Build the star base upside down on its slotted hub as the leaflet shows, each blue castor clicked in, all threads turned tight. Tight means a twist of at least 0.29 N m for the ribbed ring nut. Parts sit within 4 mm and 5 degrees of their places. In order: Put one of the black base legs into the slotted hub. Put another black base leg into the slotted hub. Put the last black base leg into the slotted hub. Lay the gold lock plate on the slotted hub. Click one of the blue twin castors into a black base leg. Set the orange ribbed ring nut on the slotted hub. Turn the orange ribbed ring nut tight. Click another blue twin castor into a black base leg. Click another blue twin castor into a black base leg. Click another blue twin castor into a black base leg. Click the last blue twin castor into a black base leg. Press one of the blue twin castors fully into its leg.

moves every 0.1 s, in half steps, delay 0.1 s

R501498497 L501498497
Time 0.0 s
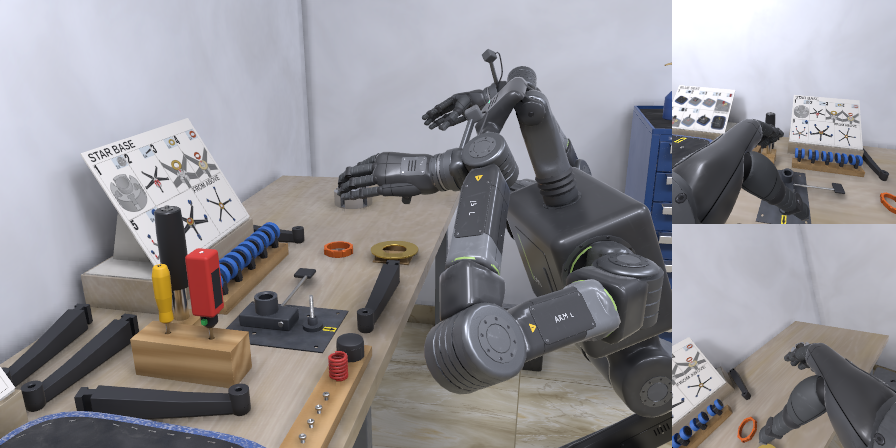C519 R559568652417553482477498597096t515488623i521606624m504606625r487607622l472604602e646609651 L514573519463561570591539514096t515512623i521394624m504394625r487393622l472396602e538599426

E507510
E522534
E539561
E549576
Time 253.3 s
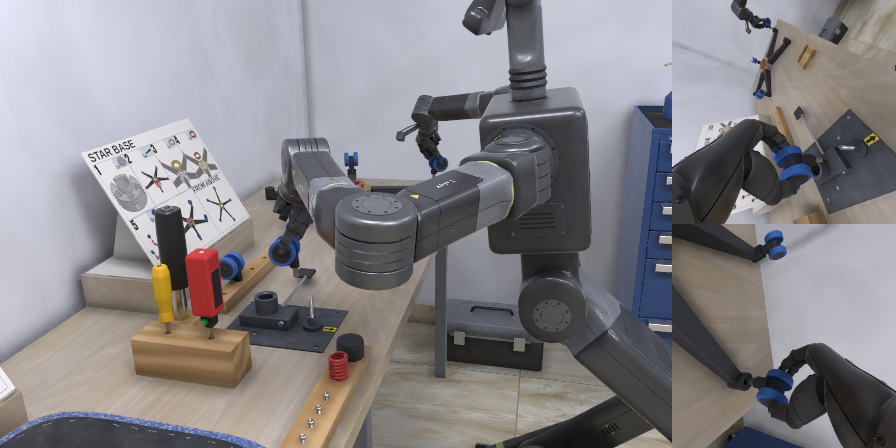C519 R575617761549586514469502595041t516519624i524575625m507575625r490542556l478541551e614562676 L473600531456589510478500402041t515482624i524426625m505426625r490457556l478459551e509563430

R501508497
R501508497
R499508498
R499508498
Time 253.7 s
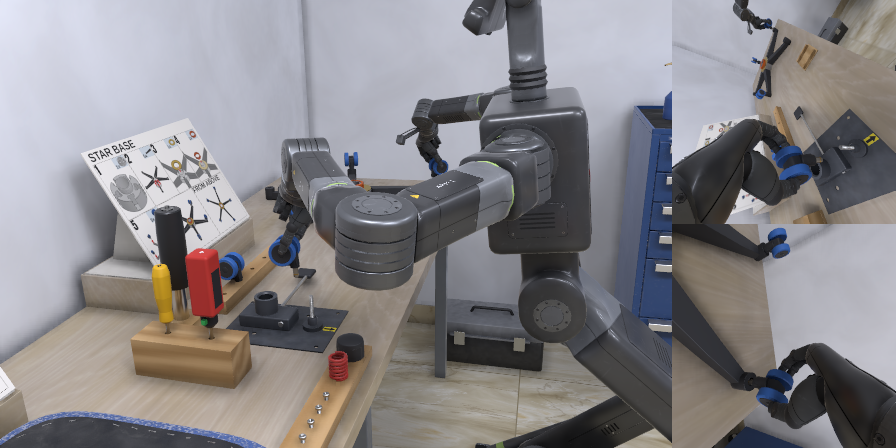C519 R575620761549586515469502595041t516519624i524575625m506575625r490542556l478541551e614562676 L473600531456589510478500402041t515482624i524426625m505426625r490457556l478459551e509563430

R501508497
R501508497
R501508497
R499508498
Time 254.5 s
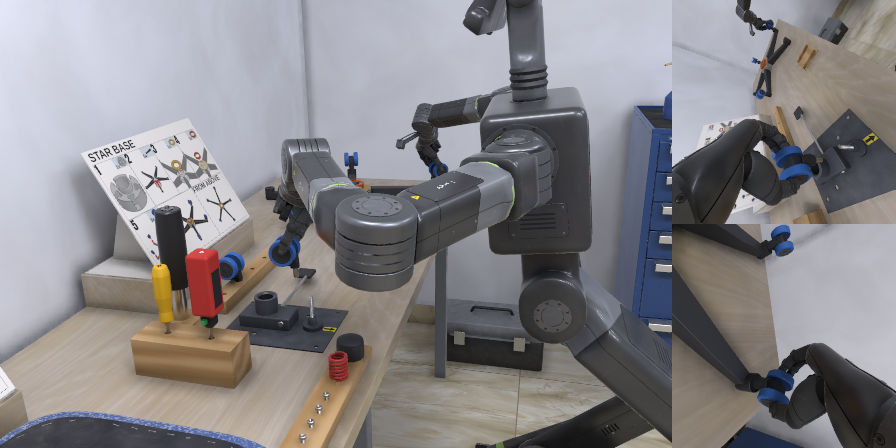C519 R575623761549586515469501595040t514519624i523575625m506575625r490542556l478541551e613563676 L473600530456589510478500402041t515482624i524426625m505426625r490457556l478459551e509563430

R499502503500500500500
R500500500
R500502500
hold
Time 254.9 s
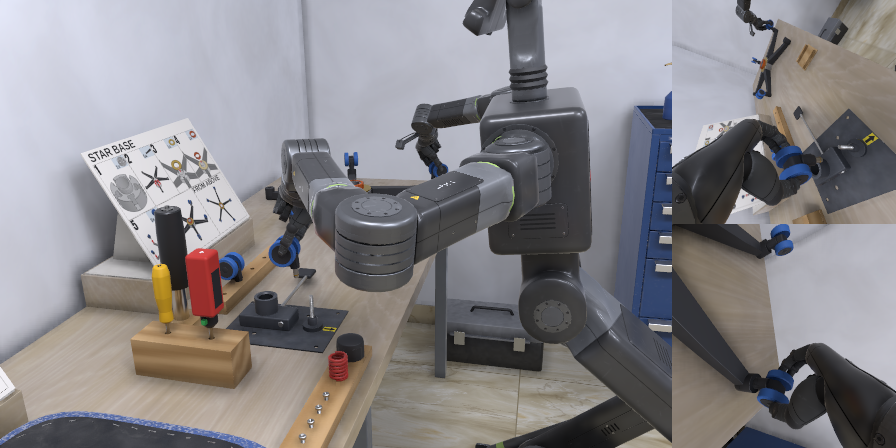C519 R575623761549586515470501595040t514519624i524574625m506575625r490542556l478541551e613563676 L473600531456590510478500402041t515482624i524426625m505426625r490457556l478459551e509563430

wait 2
R501500497
R500498496497500499500 Lt503462487i498520495m500518494
R502496495
Rt503538487r500501500
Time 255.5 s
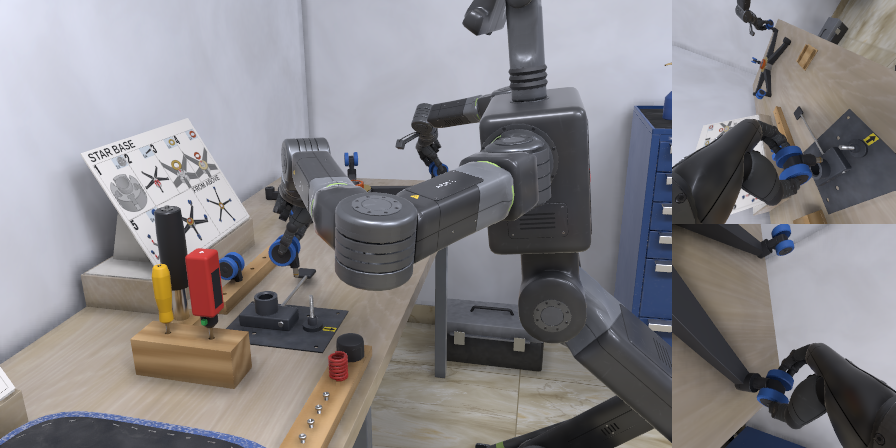C519 R575623761550586514470502595041t515519624i524574625m506575625r490542556l478541551e613563676 L473600531456589510478500402041t515482624i524426625m506426625r490457556l478459551e509563430

R502500495500502500500
R502502495
hold
hold
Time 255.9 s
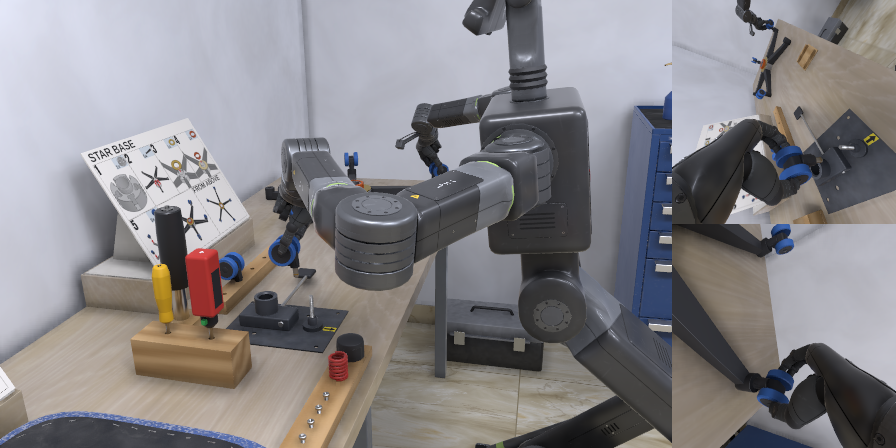C519 R576623760549586514471501596041t514519624i524575625m506575625r490543556l478541551e613563676 L473600531456589510478500402041t515482624i524426625m506426625r490457556l478459551e509563430

hold
hold
hold
R499498498500500500500
hold
hold
hold
R499496498
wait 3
R501498497t502528492i499486497m500487496
R501500497t500508499i500496499m500496499
R501502497t500499500i500501500m500501500
Rt500499500i500501500m500501500
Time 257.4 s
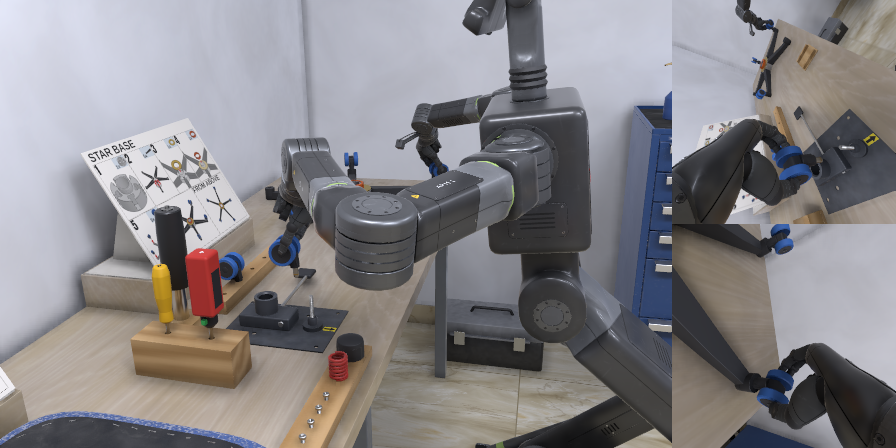C519 R576623760549586514471501596042t514518624i524575625m507576625r490543556l478541551e614563676 L473600531456589510478500402041t515482624i524426625m506426625r490457556l478459551e509563430

Rt500498500i500502500m500502500
R501500497t500498500i500502500m500502500
Rt501493500i500506500m500506500r500499502l500499502
Ri500506500m500506500
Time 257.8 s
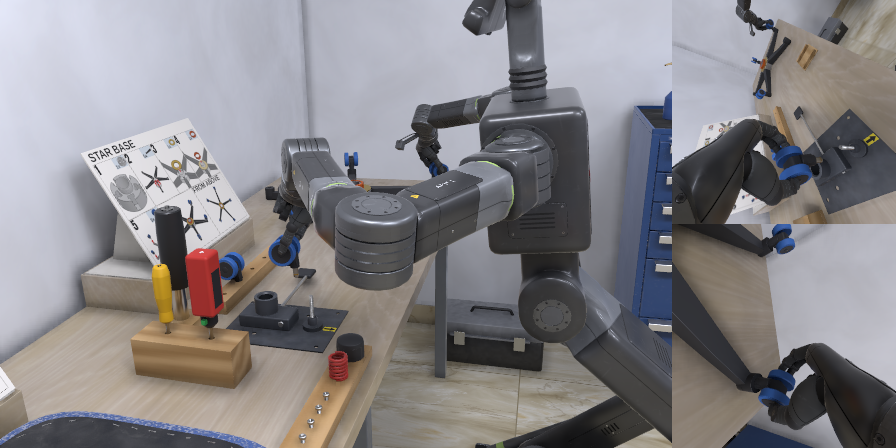C519 R575624760549586514471502596048t514515624i524578625m507578625r490543556l478541551e613563676 L473600531456590510478500402041t515482624i524426625m506426625r490457556l478459551e509563430

Rt501496500i500503500m500503500r500498506l501498505
Rt501500500r500499504l501499503
Rt500501500
Rr500500502l500500502
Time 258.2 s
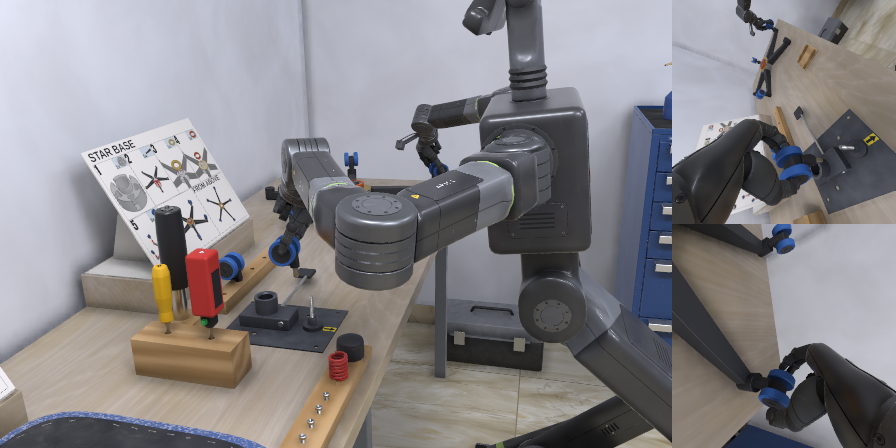C519 R576624760549586514471502596056t515511624i524582625m507582625r490541562l479539556e614563676 L473600531456589510478500402041t515482624i524426625m506426625r490457556l478459551e509563430

R501490497r500500502
R501470497r500500502
R497448495500498500500r500500502l500500502
R487436480500492500500r500500502
R475440459500486500500
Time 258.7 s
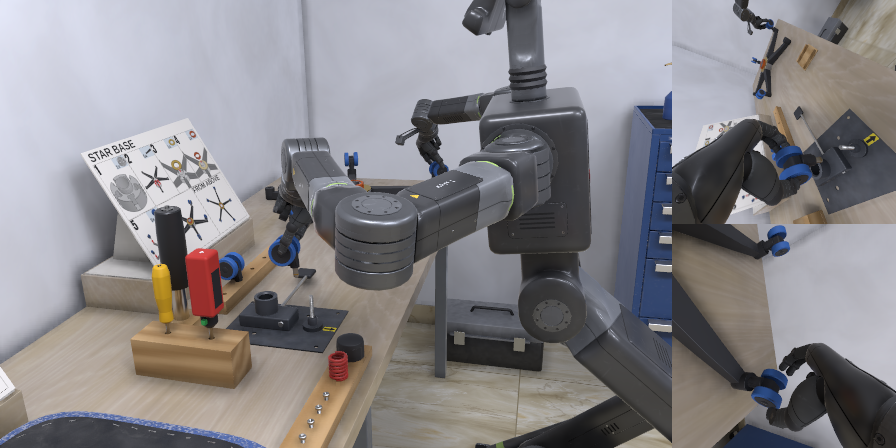C519 R575618760549586514470502595056t515511624i524582625m507582625r490541564l478539558e615562676 L473600531456590510478500402041t515482624i524426625m506426625r490457556l478459551e509563430

R457458434500476500500r500499501l501500501 Lt502462487
R443480415500468500500
R438494406498466501500
R438498406498466501500
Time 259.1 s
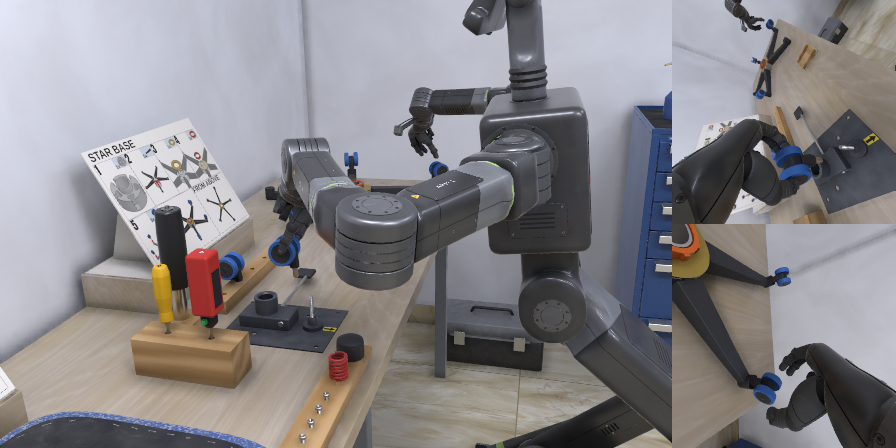C519 R566610748546586523455501589056t515511624i524582625m507582625r490540566l479539559e622560674 L473600531456589510478500402041t514482624i524426625m506426625r490457556l478459551e509563430

R437500407498466501500
R437500407498464501500
R436498405498464501500
R438498406498466501500
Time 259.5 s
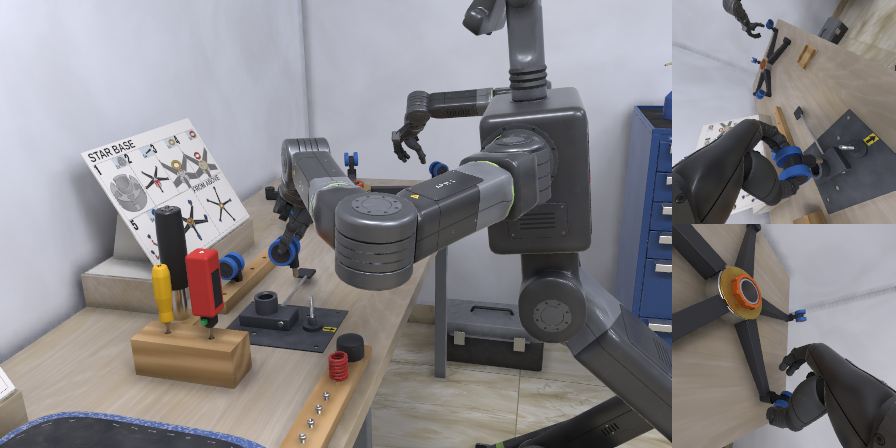C519 R552610729538586533433501575056t515511624i524582625m507582625r490540566l479539560e626560673 L473600531456590510478500402041t514482624i524426625m506426625r490457556l478459551e509563430

R437500404498464501500
R438500406498464501500
R438498408497466499500
R437498407497466499500
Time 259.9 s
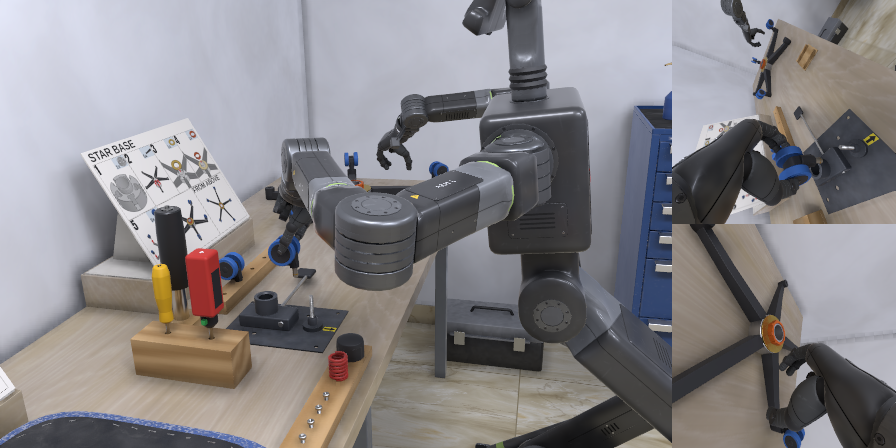C519 R538610710528586542416501555056t515511624i524582625m507582625r490540566l479539560e624560673 L473600531456589510478500402041t514482624i524426625m506426625r490457556l478459551e509563430

R437498407498464501500
R440498409498464501500
R439498407498464501500
R438498406498466501500
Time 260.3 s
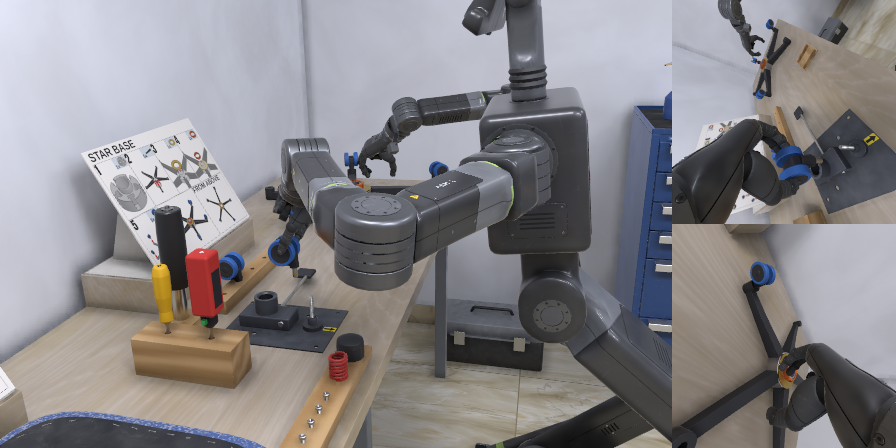C519 R524610692517587547405502532056t515511624i524582625m507582625r490540566l479539560e617561675 L473600531456589510478500402041t514482624i524426625m506426625r490457556l478459551e509563430

R438498408498464501500e446504508
R438498410498464501500e442498505 Lt504462487
R438496410498464501500
R440498409498466501500
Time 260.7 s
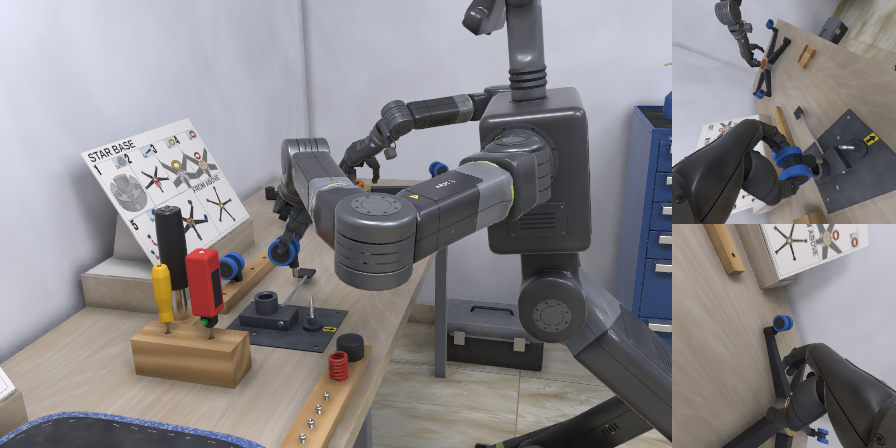C519 R510610673504587549400501506056t515511624i524582625m507582625r490540566l479539560e605562677 L473600531456589510478500402041t514482624i524426625m506426625r490457556l478459551e509563430

R440498409498466501500
R439498407498464501500
R440498409498464501500e427502490
R441498411498466501500e428498487
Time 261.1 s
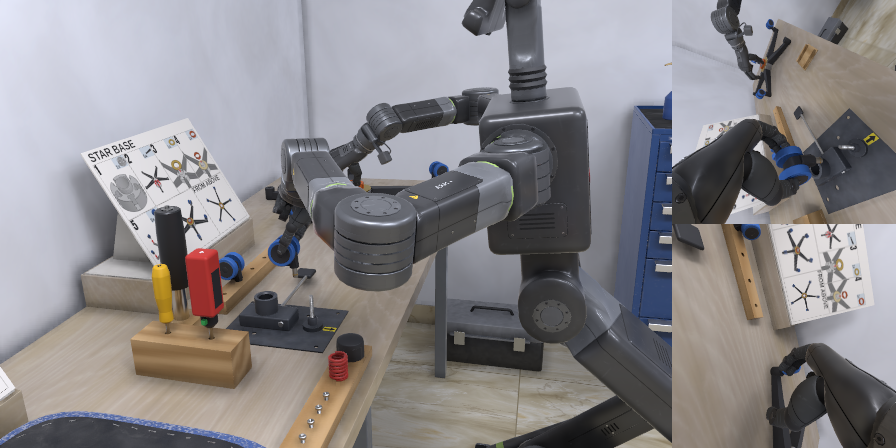C519 R496610654492588547402501480056t515511624i524582625m507582625r490540566l479539560e591563677 L473600531456590510478500402041t514482624i524426625m506426625r490457556l478459551e509563430

R439498412498464501500
R438498410498464501500
R441498411498466501500
R441498411498466501500
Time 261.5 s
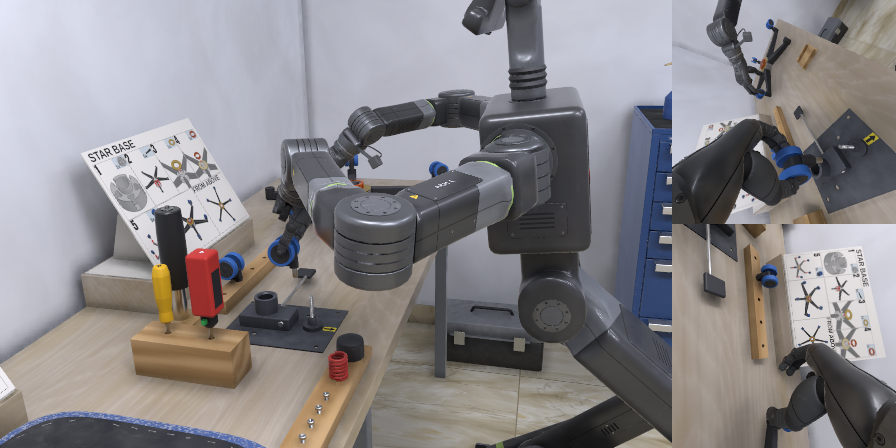C519 R482610635480588543410501456056t515511624i524582625m507582625r490540566l479539560e574564674 L473600531456590510478500402041t514482624i524426625m506426625r490457556l478459551e509563430

R440498409498464501500e424498465
R439496412500464500500 Lt505462487
R439496412500464500500
R439496412497464499500
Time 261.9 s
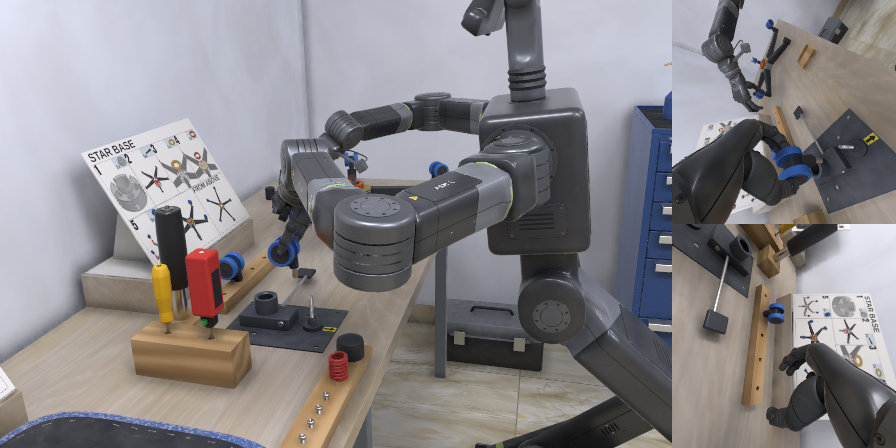C519 R468610616470589536424501435056t515511624i524582625m507582625r490540566l479539560e558564667 L473600531457590510478500402041t514482624i524426625m506426625r490457556l478459551e509564430

R439498412497464499500
R439498412498464501500
R440498414498466501500e436502436
R443498419498468501500e441502433
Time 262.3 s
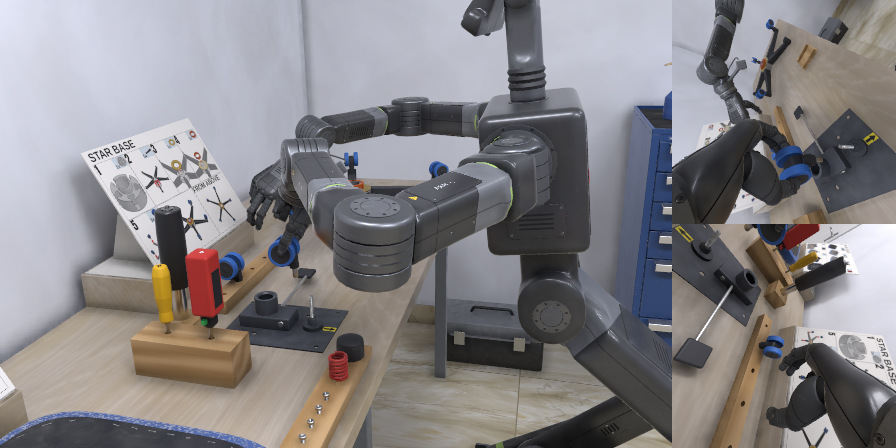C519 R453610597463589526444501417056t515511624i524582625m507582625r490540566l479539560e543565655 L473600531456590510478500402041t515482624i524426625m506426625r490457556l478459551e509564430

R449498427498470501500
R457504437498474501500
R466512450498478501500
R477522464499484503500
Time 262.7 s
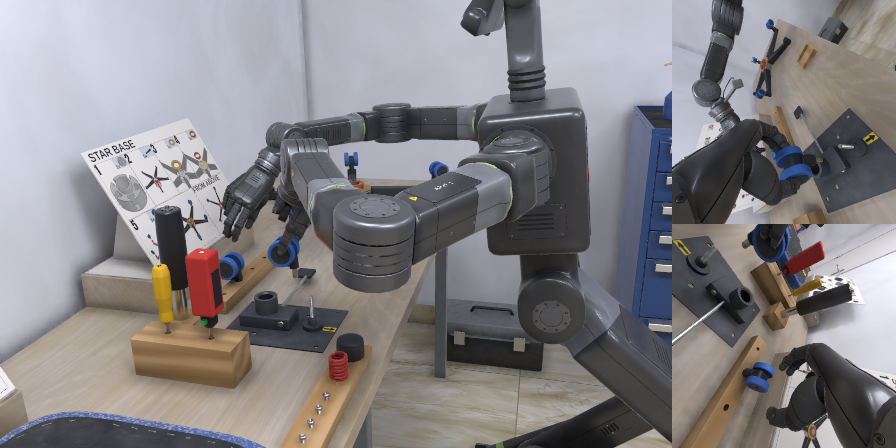C519 R441610581459590517464501407056t515511624i524582625m507582625r490540566l479539560e531566642 L473600530457590510478500402041t515482624i524426625m506426625r490457556l478459551e509563430

R488524481
R497522495
R501510502500500500500
hold
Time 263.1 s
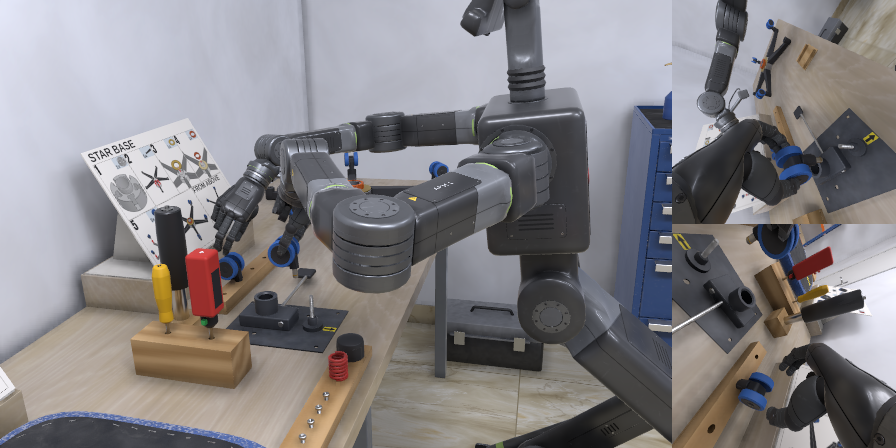C519 R437615576457589514470500405056t515511624i524582625m507582625r490540566l479539560e528570636 L473600531457590510478500402041t515482624i524426625m506426625r490457556l478459551e509563430

R503498501
hold
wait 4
R505498504
hold
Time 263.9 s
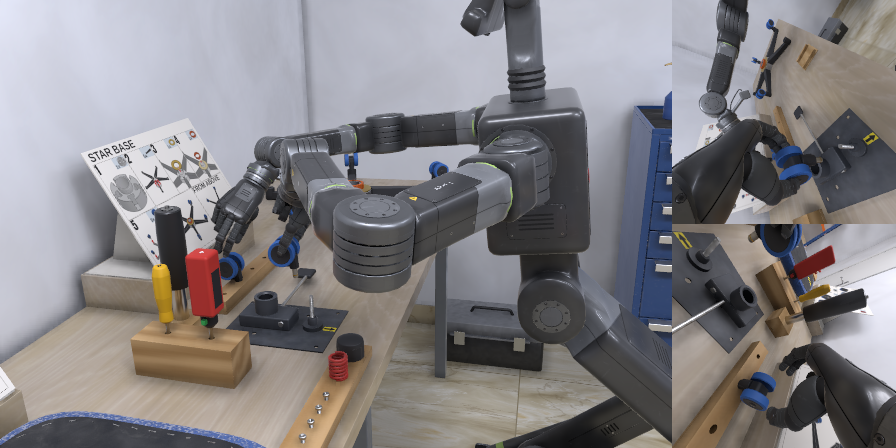C519 R437616576457589514470500405056t515511624i524582625m507582625r490540566l479539560e528570636 L473600531457590510478500402041t515482624i524426625m506426625r490457556l478459551e509563430

hold
hold
R502514504
R503530505498500501500
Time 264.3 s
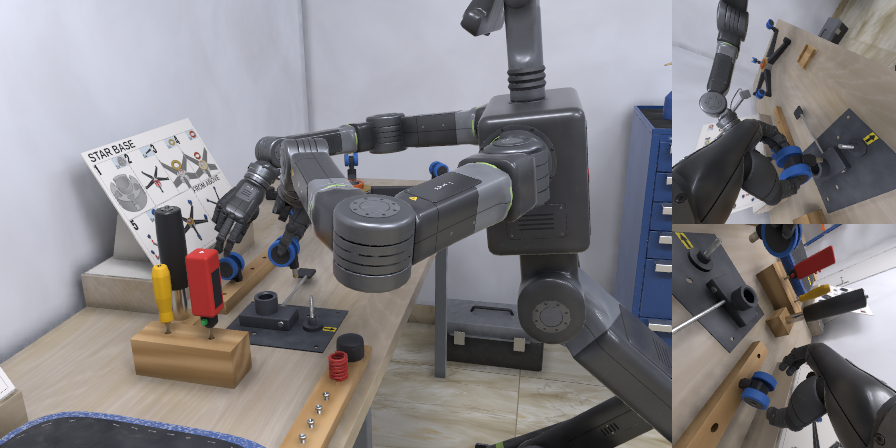C519 R438616576457589514470500405056t515511624i524582625m507582625r490540566l479539560e528571636 L473600531457590510478500402041t515482624i524426625m506426625r490457556l478459551e509563430

R503538505
R500530504e501512497
R501522502
R503514501
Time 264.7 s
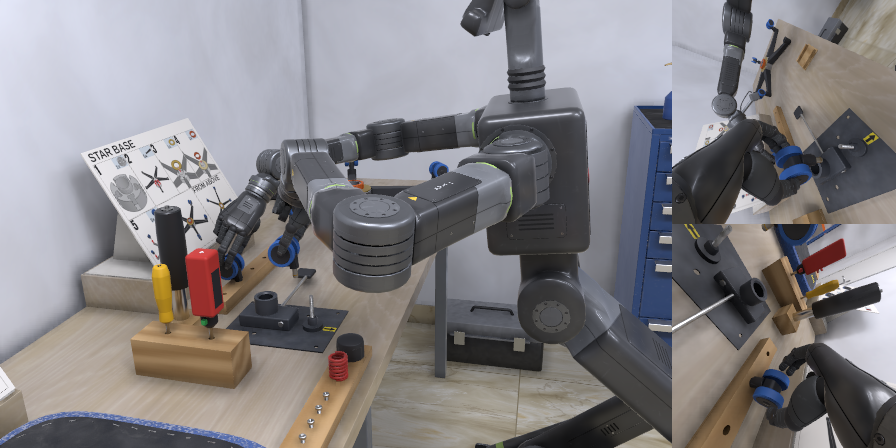C519 R437624577457589513470500405056t515511624i524582625m507582625r490540566l479539560e528574636 L473600531457590510478500402041t515482624i524426625m506426625r490457556l478459551e509563430

R504508500
hold
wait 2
Rt500505500i500495500m500495500
hold
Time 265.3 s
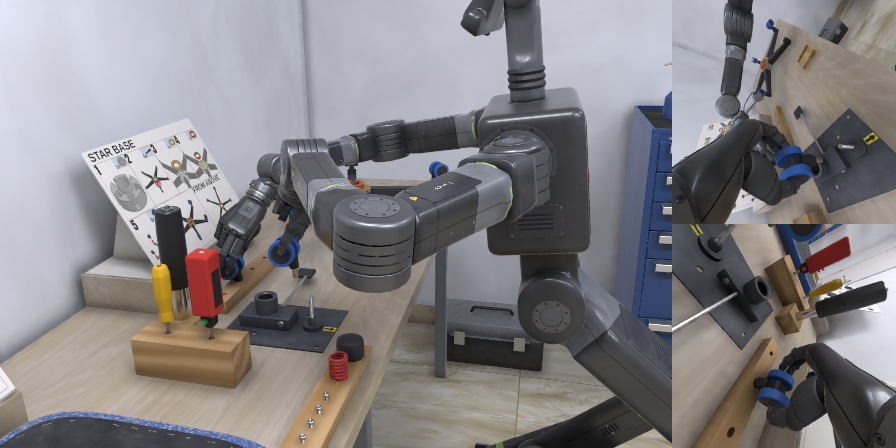C519 R438626577457589513470500405056t515511624i524582625m507582625r490540566l479539560e529575636 L473600531457590510478500402041t515482624i524426625m506426625r490457556l478459551e509563430

Rt500505500i500495500m500495500
Rt500504500i500495500m500495500
Rt500504500i500495500m500495500
Rt500499500i500501500m500498500
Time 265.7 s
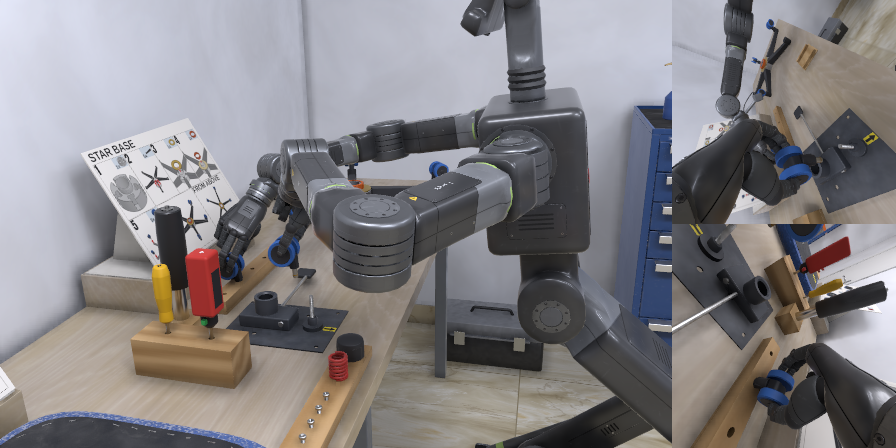C519 R438626577457589513470500405045t515516625i524577625m507577625r490540566l479539560e528575636 L473600531457590510478500402041t515482624i524426625m506426625r490457556l478459551e509563430

Rt501514498i499495499m500494498r500500499l500500499
Rt502528493i499487498m499488496r500500497l500500497
Rt503539488i498481496m499483494
Rt503537488r500500497l501500497
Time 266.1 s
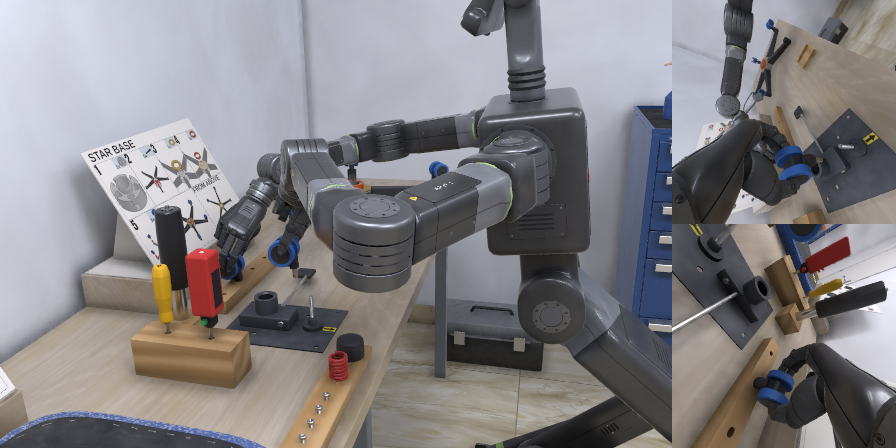C519 R438626577457589513470500405042t515518624i524575625m506575625r490540565l479539558e528575636 L473600531457590510478500402041t515482624i524426625m506426625r490457556l478459551e509563430

Rt503538487i498479495m499480493r500500497l501501498 Lt503462487i498520494
Rl501501498
Rr500500497l500500498
hold
Rr500501497l500500498
R501484502 L504498503500496500500
